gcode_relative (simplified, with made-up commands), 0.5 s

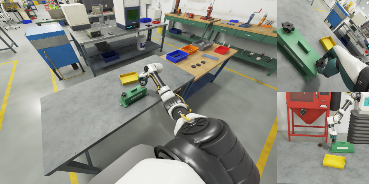R 554 -453 122, 0 0 -100, 95 31 0, 16, tips 15 24 124, 15 67 125, 7 45 63, -10 43 56, -22 42 51. Base. Head -36 47. Camera 56 -52 708, 55 -39 -74, -58 -81 0

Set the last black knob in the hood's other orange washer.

G91 G1 X0.3 Y0.0 Z0.1 A0.2 B0.2 C-40.2 S1.1
M100 (thumb) 0.3 8.1 -2.1
M100 (index) 1.7 -6.8 -1.7
